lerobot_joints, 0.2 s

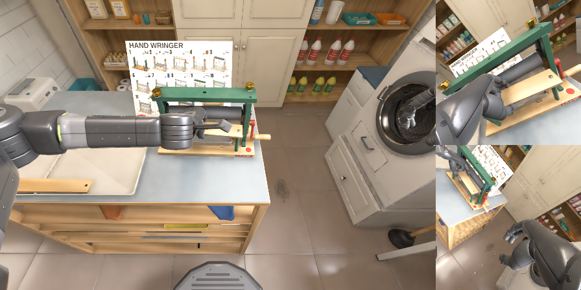R joints 95 98 -69 121 100 -76 5, 335 -398 1162, 0 0 -100, 94 34 0, 33, tips 15 23 125, 24 70 126, 6 71 126, -10 40 66, -21 39 60. L joints 81 32 -97 113 26 -74 97, 504 47 979, 24 -13 -96, -97 -2 -24, 15, tips 15 -35 124, 22 -94 126, 6 -36 72, -9 -33 67, -20 -34 60. Torso joints 352. Base. Head 0 50. Camera 71 -2 1439, 64 0 -77, 0 -100 0
{"right_j1.pos": 95.4, "right_j2.pos": 98.2, "right_j3.pos": -68.8, "right_j4.pos": 121.4, "right_j5.pos": 100.2, "right_j6.pos": -75.6, "right_j7.pos": 5.4, "right_grip.pos": 34, "right_thumb_x.pos": 15.1, "right_thumb_y.pos": 22.9, "right_thumb_z.pos": 124.7, "right_index_x.pos": 24.1, "right_index_y.pos": 70.4, "right_index_z.pos": 125.6, "right_middle_x.pos": 6.3, "right_middle_y.pos": 70.8, "right_middle_z.pos": 125.7, "right_ring_x.pos": -10.1, "right_ring_y.pos": 40.3, "right_ring_z.pos": 66.2, "right_little_x.pos": -21.2, "right_little_y.pos": 39.0, "right_little_z.pos": 59.6, "left_j1.pos": 81.4, "left_j2.pos": 32.1, "left_j3.pos": -97.0, "left_j4.pos": 113.1, "left_j5.pos": 26.2, "left_j6.pos": -73.8, "left_j7.pos": 96.6, "left_grip.pos": 15, "left_thumb_x.pos": 15.2, "left_thumb_y.pos": -35.5, "left_thumb_z.pos": 124.0, "left_index_x.pos": 21.8, "left_index_y.pos": -94.4, "left_index_z.pos": 125.7, "left_middle_x.pos": 6.0, "left_middle_y.pos": -35.7, "left_middle_z.pos": 72.2, "left_ring_x.pos": -9.4, "left_ring_y.pos": -32.7, "left_ring_z.pos": 66.9, "left_little_x.pos": -19.9, "left_little_y.pos": -34.1, "left_little_z.pos": 60.4, "t1.pos": 351.9, "forward.pos": 0.0, "left.pos": 0.0, "turn_left.pos": 0.0, "pan.pos": 0.0, "tilt.pos": 50.0}

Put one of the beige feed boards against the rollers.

{"right_j1.pos": 95.4, "right_j2.pos": 98.1, "right_j3.pos": -68.7, "right_j4.pos": 121.4, "right_j5.pos": 100.1, "right_j6.pos": -75.7, "right_j7.pos": 5.6, "right_grip.pos": 35, "right_thumb_x.pos": 15.2, "right_thumb_y.pos": 22.9, "right_thumb_z.pos": 124.7, "right_index_x.pos": 24.0, "right_index_y.pos": 70.4, "right_index_z.pos": 125.6, "right_middle_x.pos": 6.2, "right_middle_y.pos": 70.8, "right_middle_z.pos": 125.7, "right_ring_x.pos": -10.2, "right_ring_y.pos": 40.3, "right_ring_z.pos": 65.9, "right_little_x.pos": -21.4, "right_little_y.pos": 39.4, "right_little_z.pos": 59.1, "left_j1.pos": 78.8, "left_j2.pos": 34.4, "left_j3.pos": -96.8, "left_j4.pos": 115.0, "left_j5.pos": 19.7, "left_j6.pos": -71.3, "left_j7.pos": 100.5, "left_grip.pos": 0, "left_thumb_x.pos": 15.5, "left_thumb_y.pos": -40.7, "left_thumb_z.pos": 122.5, "left_index_x.pos": 21.4, "left_index_y.pos": -89.7, "left_index_z.pos": 126.2, "left_middle_x.pos": 6.0, "left_middle_y.pos": -35.6, "left_middle_z.pos": 72.2, "left_ring_x.pos": -9.6, "left_ring_y.pos": -32.6, "left_ring_z.pos": 66.8, "left_little_x.pos": -19.4, "left_little_y.pos": -34.2, "left_little_z.pos": 60.6, "t1.pos": 351.6, "forward.pos": -0.1, "left.pos": 0.0, "turn_left.pos": 0.0, "pan.pos": 0.0, "tilt.pos": 50.0}
